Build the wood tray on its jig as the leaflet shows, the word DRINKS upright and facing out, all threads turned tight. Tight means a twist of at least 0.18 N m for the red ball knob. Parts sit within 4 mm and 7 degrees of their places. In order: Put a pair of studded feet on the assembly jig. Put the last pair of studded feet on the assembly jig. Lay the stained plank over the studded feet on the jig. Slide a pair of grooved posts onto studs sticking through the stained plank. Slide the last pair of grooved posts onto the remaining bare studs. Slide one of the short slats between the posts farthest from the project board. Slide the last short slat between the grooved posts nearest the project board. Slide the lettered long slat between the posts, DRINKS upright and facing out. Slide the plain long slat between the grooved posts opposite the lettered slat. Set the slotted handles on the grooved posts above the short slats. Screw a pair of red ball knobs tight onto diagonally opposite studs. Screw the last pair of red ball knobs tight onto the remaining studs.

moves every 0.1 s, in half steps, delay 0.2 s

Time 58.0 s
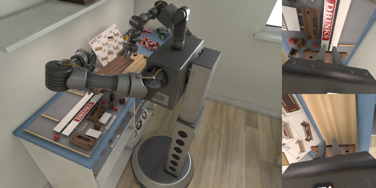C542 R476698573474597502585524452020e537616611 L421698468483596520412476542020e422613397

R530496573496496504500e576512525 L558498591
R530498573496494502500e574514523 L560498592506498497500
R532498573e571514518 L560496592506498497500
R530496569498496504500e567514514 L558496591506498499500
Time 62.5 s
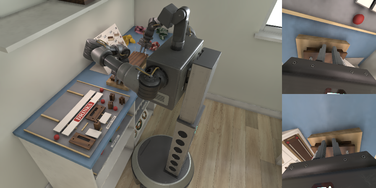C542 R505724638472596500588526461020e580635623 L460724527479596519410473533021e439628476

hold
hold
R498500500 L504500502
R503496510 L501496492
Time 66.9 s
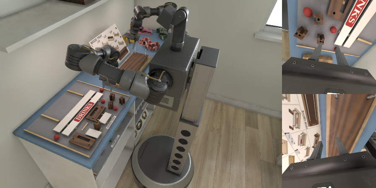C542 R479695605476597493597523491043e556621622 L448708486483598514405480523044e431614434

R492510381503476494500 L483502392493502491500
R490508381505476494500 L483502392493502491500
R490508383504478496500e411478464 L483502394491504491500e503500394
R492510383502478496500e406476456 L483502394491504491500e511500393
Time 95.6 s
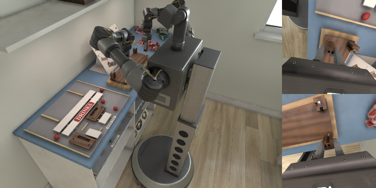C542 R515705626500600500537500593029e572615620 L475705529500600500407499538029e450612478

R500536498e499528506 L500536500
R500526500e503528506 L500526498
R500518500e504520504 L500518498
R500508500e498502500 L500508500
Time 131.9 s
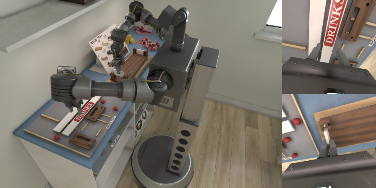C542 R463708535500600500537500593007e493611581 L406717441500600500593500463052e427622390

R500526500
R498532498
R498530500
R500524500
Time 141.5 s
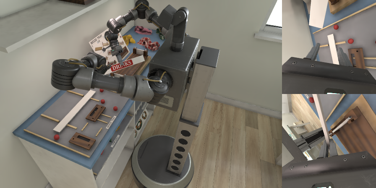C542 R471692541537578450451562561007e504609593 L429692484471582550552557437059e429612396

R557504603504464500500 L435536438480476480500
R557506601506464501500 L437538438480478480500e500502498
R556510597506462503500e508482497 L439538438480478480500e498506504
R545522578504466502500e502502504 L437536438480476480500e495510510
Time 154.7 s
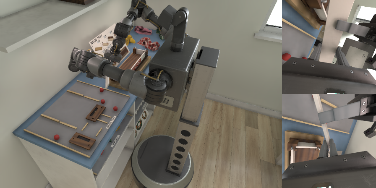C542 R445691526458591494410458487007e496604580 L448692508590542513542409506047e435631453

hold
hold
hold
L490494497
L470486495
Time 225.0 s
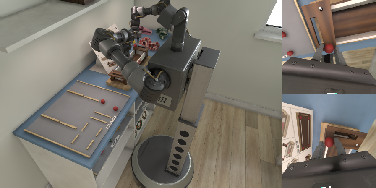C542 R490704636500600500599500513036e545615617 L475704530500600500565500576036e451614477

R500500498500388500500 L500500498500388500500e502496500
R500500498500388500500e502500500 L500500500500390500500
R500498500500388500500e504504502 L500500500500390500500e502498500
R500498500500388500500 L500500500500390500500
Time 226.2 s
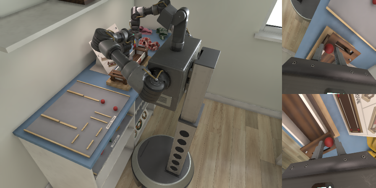C542 R490704636500600500423500564036e545614617 L475705530500600500400500499036e451615477

hold
R502500498500502500464 L500498500500502500464
hold
hold
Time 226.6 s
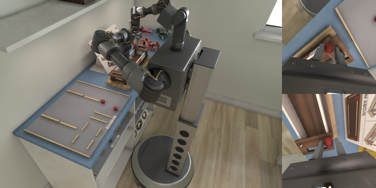C542 R490704636500600500407500537036e545614616 L475705530500600500405500470036e451617477

hold
hold
hold
R500500500500524500500 L500500498500524500500
R500500500500568500500 L500500498500566500500e508480501
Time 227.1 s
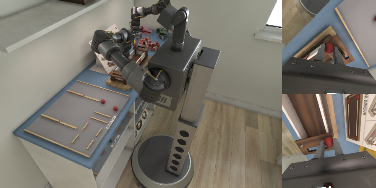C542 R490704636500600500408500538028e545614616 L475704530500600500405500470027e451617477

R500500500500600500500 L500500500500600500500
R500500500500610502500 L500500500500612500500
R500500500500612502500 L500500500500612500500e514472501
R500500500500614502500 L500500500500614500500
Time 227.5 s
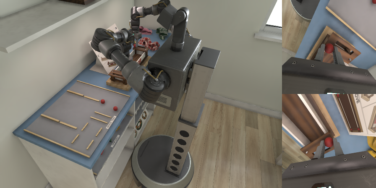C542 R490704636500600500431500572028e545616617 L475704530500600500401500511027e452614477

R500500500500614500500 L500500498500614500500
R500500500500614500500 L500500498500614500500
R500500500500614500500e498498500 L500500500500612500500e518470502
R500498500502612500500 L500500500500612500500
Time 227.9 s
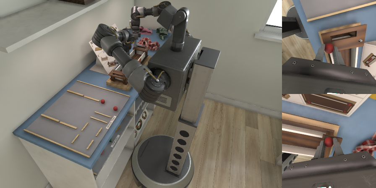C542 R490704636499600500494500600028e547619618 L475704530500600500432500573027e455608477

R500498500502612500500e500500500 L500500500500612500500
R500498500500612500500e500500500 L500500500500614500500
R500498500500612500500e498498500 L500500500500614500500e508490501
R500498500502614500500e498492498 L500500498502612500500e500498498
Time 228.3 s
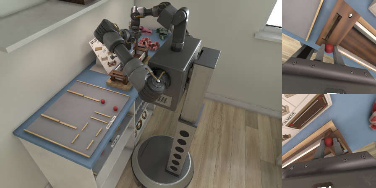C542 R490704636500600501568499573028e547620618 L475704530500600500506500600027e458603478

R500498500502614500500 L500500500502612500500e498500498
R500498500500612500500e498500500 L500500500500612500500e498502500
R500498500500612502500e498498500 L500500500500612500500
R500498500502612502500 L500500500500612500500e500500500
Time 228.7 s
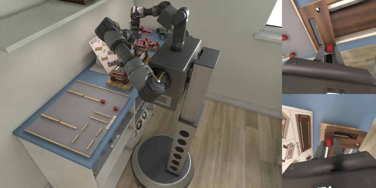C542 R490704636500600501600500500028e546620618 L475705530500600500577500564027e460601478

R498498500502614500500e498496498 L500500500502614500500e498502498
R498498500500614500500 L500500500500614500500e494504497
R498498500500612500500e500496500 L500500500500614500500e498502500
R500498500502612502500e504498500 L500500500500612500500e498500500
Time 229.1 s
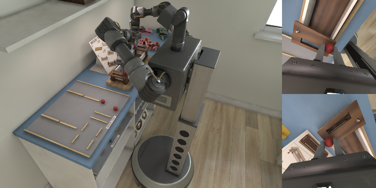C542 R491704636501600500561500421028e546620618 L475705530500600500598500478027e460601478

R500498500502612502500 L502500500500612500500e502498500
R500498500502614500500e502500500 L502500500500612500500e502498500
R500498500500614500500 L500500500500614500500e498500498
R500498500500612500500e502500500 L500500500500612500500
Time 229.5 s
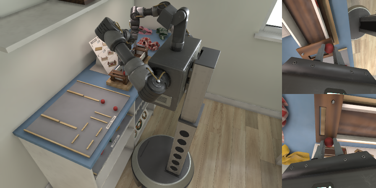C542 R490704636501600500485500401028e546620618 L475705530500600500551500414027e460601478

R500498500502612500500e502496500 L500498500500612500500e510488501
R500498500502614500500 L502498500500614500500
R500498500500590500500 L500498500500590500500
R500498500500546502500 L500498500500546500500
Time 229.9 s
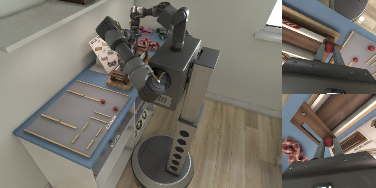C542 R490704636501600500424500435028e546620618 L475705530500600500483500401027e461600479

hold
hold
R500498500500500500500
hold
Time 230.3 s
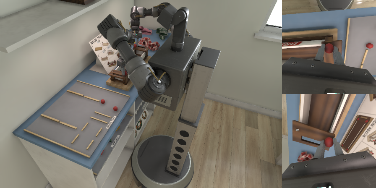C542 R490704636500600500402500481028e546621619 L475705530500600499437499422027e463598479

hold
hold
L502498498
R500496498
hold
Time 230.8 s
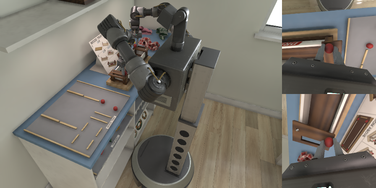C542 R490704636500600500402500481028e546621619 L475705530500600499437499422027e463598479

hold
R502496500500500500510 L502496498500502498510
R502496498500500500508 L502496498500502498509
hold
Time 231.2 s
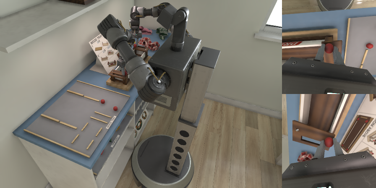C542 R490704636500600500402500481028e546621619 L475705530500600500437499422027e463598479

hold
R500500500500494500500 L500500500500492500500
R498502500500456500500e498486496 L498502500500454500500
R498502500500414500500 L498502500500414500500
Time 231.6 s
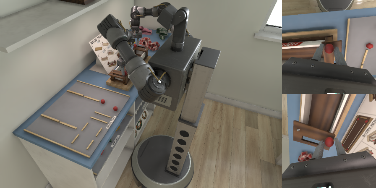C542 R491704636500600500402500481036e547621619 L476704530500600500436500423036e463597479

R500498498500390500500 L498500498500392500500
R500498498500388500500 L500500498500388500500
R500500500500388500500 L502500500500388502500
R502500500500388500500e495480493 L500500500500388502500
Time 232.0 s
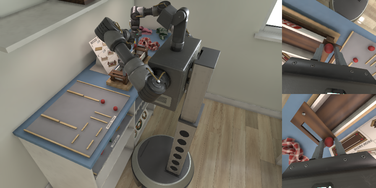C542 R490704636500600500431500428036e546619618 L475704530501600500493500400036e460601478

R500500500500386500500 L498500500500386500500
R500498500500386500500e498492498 L500500498500388500500
R500500498500386500500 L500500498500388500500
R500500500500388500500e500500500 L500500500500388500500
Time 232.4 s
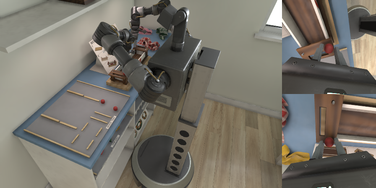C542 R491704636500600500494500400036e546615617 L476704530500600500559500420036e455607477

R500500500500388500500 L500500502500388500500
R500500500500388500500e500502500 L500500500500388500500e492520501
R500498498500386500500 L500500498500386500500
R500498500500388500500e500500500 L500500498500388500500e500502500
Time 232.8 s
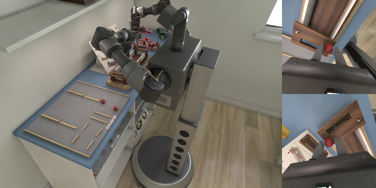C542 R491704636500600500576500435036e545615617 L476704530500600500600500498036e452613477

R500500500500386500500e500506502 L500500500500388500500
R500500500500388500500 L500500500500388500500e504496502
R500500500500388500500e502500500 L502500500500388500500
R500498498500386500500 L500500498498388500500e504492500
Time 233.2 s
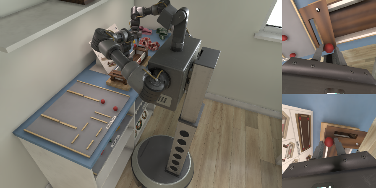C542 R490704636500600500600500500036e545615617 L475704530500600500577500563036e451614477

R500500498500386500500e502500500 L500500498500386500500
R500498500500388500500 L500498498500388500500e502494500
R500500500500388500500e502504502 L502500500500388500500
R500498500500388500500 L500500500500388500500e500500500
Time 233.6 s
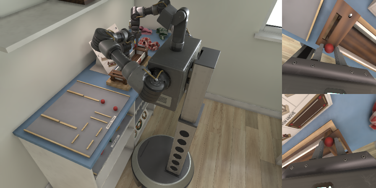C542 R490704636500600500560500580036e545615617 L476705530500600500497500600036e452614477

R502500500500388500500e504506502 L500500500500388500500e500500500
R500500500500388500500 L498498500500388500500e502496500
R500500498498388500500e500500500 L500500500500388498500e500498500
R500498498498388500500e500504500 L500500498500388498500e498502500
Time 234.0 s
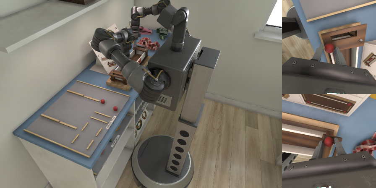C542 R491704636500600500484500599036e545615617 L476704530500600500425500567036e452614477

R500498500500386500500 L500500498500388500500e500500500
R500500500500394500500 L500500500500394500500
R500500500500434500500 L500500500500434500500
R500500500500474500500 L500500498500474500500
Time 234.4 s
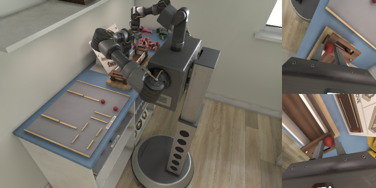C542 R491704636500600500417500556036e546615617 L476705530500600500400500492036e451614477

L500500500500496500500
R500500498500500500464 L500500500500500500464
R500500498
hold
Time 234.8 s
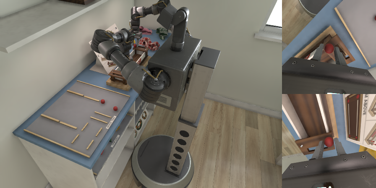C542 R491704636500600500408500538036e545614616 L476705530500600500404500472036e451616477

R500498500
R500498500500508500500 L500498500500508500500
R500498500500546500500 L500498500500546500500e508482501
R500498500500586502500 L502498500500586500500
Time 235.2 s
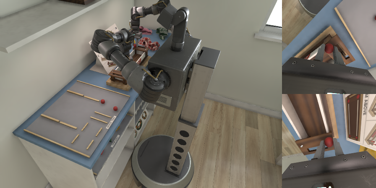C542 R491704636500600500408500538028e545614616 L475705530500600500404500472028e451616477

R500498500502608502500 L502498498500608500500
R500498500502612500500 L502498498500612500500
R500498500500612500500 L500498498500612500500e516470501
R500498500502612502500 L500498500500612500500
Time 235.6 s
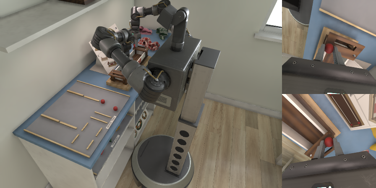C542 R490704636500600500447500585028e546616617 L476705530500600500406500533027e453612477

R500498500502612502500 L502498500500612500500
R500498500502612500500e504506502 L502498500502612500500e518470502
R500498500500614500500e500492498 L500498500502614500500
R500498500502614500500 L500498498502614500500
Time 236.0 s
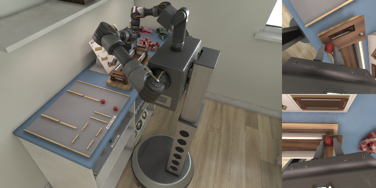C542 R490704636500600500524500597028e547620618 L476705530500600499458501591027e456607478

R500498500502612500500e500496500 L500498500502612500500e512484501
R500498500500612500500 L500498500500612500500e506492501
R502498500500612500500e500500500 L500498500500612500500e498502500
R502498500502614500500e502498500 L502498500502614500500
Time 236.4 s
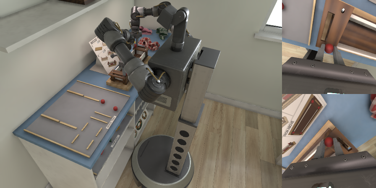C542 R490704636500600500587500549028e547620618 L475705530500600500538500593027e459601478

R500498500502614500500 L502498500502614500500e498498498
R500498500500614500500e496496498 L502498500502614500500e498500498
R500498500500612500500 L500498500500612498500e492504495
R500498498500612500500e500500500 L500498500500612498500
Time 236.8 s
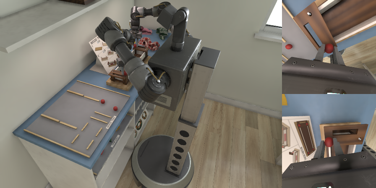C542 R490704636500600501595500470028e547620618 L476705530499600500593501536027e460601479

R500498498502614500500e500496500 L502498498500612498500e500498498
R500498500502614502500 L502498498500614500500e496504498
R500498500502612502500e502496500 L502498498500614500500e496502498
R500498500500612502500 L500498500500612500500e496502500
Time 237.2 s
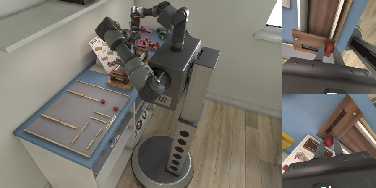C542 R490704636501600501543500410028e546619618 L475705530500600500590500457027e460601479

R500498500502612500500e500500500 L502498500500612500500
R502498500502612500500e500498498 L502498500500612500500e500500500
R502498500502614500500 L502498500500614500500
R502498500500614500500 L500498500500612498500
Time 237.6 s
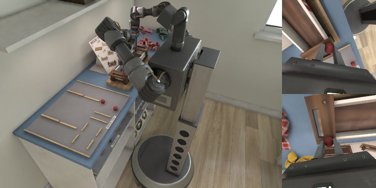C542 R490704636501600500474500403028e546620618 L475705530500600500540500408027e460601479

R500498500500614500500e500500500 L500498500500614500500
R502498500500606500500 L502498498500606500500
R502498498502568500500 L502498498502568500500
hold
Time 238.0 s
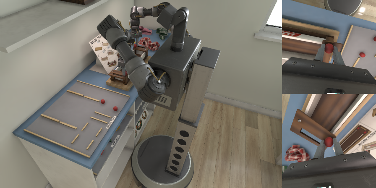C542 R490704636501600500408500462028e546621618 L475705530500600500452500412027e463598479

R500496500500504500500 L500496500500504500500
hold
hold
R502498498502500500510 L500498500502500500510
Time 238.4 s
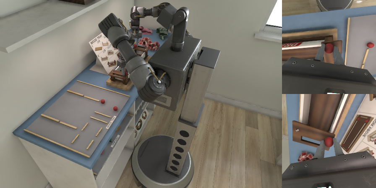C542 R490704636500600500402500482028e547621619 L475705530500600500435500424027e465596479

R500498498502500500508e498492498 L500498500502500500509
R500496500500500500500 L502498498
R500498500
R500500500500476500500 L500500500500476500500
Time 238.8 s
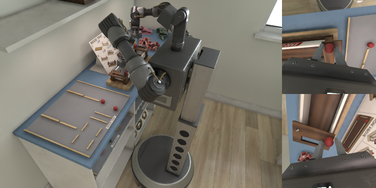C542 R490704636500600500402500481036e547621618 L476704530500600500435500424036e465596479

R500502500500432500500 L500500500500432498500
R500500498500400500500 L500500500500400498500
R500498498500388500500e496484496 L498500498498390500500
R500498498500386500500 L498500498498388500500
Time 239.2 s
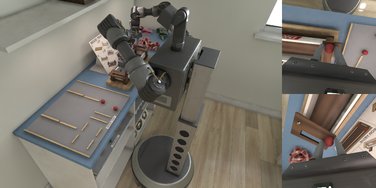C542 R491704636500600500412500452036e546620618 L476704530500600500462500408036e463597479

R500500500500386500500 L500500500500388500500
R500502500500388498500e493482493 L500500500500388500500
R500500500500388498500 L500502500500388500500
R500498500500388500500e498492498 L500502498500388500500
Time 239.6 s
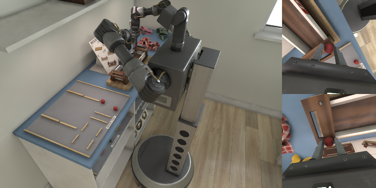C542 R491704636500600500475500403036e546617617 L476704530500600500540500408036e458603478

R500500498500388500500e502506502 L500500498500388500500
R500500500500388500500 L500498500500388500500
R500500500498386500500 L502500500500386500500
R500498500498386500500e500500500 L500500500498386500500
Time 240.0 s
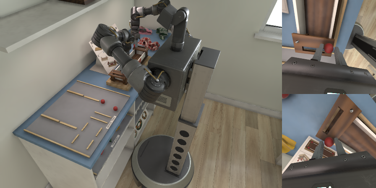C542 R490704636500600500552500415036e545615617 L476705529501600500594500466036e454609477

R500498498500386500500 L500500498498388500500
R500500498500388500500e502504502 L500500500500388500500e498508500
R500500500500386500500 L500500500500386502500
R500500500500386500500e502504502 L500500498500386500500e504494500
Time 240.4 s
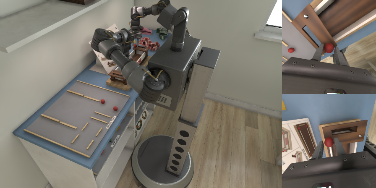C542 R491704636500600500595499470036e545615617 L475705530501600500594499535036e451615477

R500498500500386500500 L502500498500388500500
R500500500500388500500e502502500 L500500500500390500500e502492500
R500498500500388500500 L500500500500388500500e504496502
R500500500500388500500e502504502 L500498500500388500500e502498500
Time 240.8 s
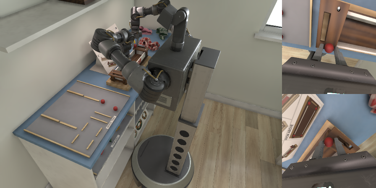C542 R491704636501600500587500549036e545615617 L476705530500600500538500592036e451615477

R500498498500386500500 L502498500500388500500e500502500
R500500498498386500500e500502500 L500500498500386500500e500500500
R500498500498388500500 L500500498500388498500e500498500
R500500500500388500500e500504502 L498500500500388498500
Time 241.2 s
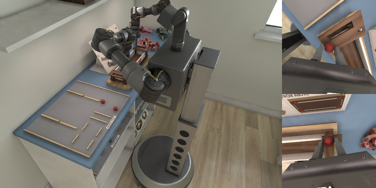C542 R491704636500600500514500599036e545615617 L476705530500600500450500587036e452614477

R500500500500386500500 L498500500500388500500e500500500
R500500500500388500500 L500500500498388500500
R500498500500388500500e498492498 L502500500500388500500e502496500
R500498498500410500500 L502500498500410500500e502490498
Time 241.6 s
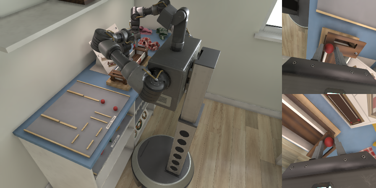C542 R490705636501600500438500578036e545615617 L475705530500600500403500524036e451615477

R500500498500454500500 L500498498500456500500
hold
hold
R500500500500502500464 L500500500500500500464
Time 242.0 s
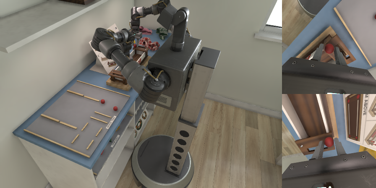C542 R491704636500600500407500538036e545614616 L476705530500600500403500474036e452614477

hold
hold
hold
hold
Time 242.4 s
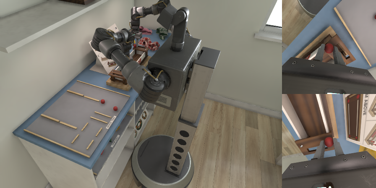C542 R490704636500600500408500538028e545614616 L476705530500600500403500474029e452614477

hold
R500498500500524500500 L500500500500524500500
R500498500500566500500 L500500500500568500500
R500498500500600500500 L500500500500600500500
R500498500500612500500 L500500500500612500500e514472501
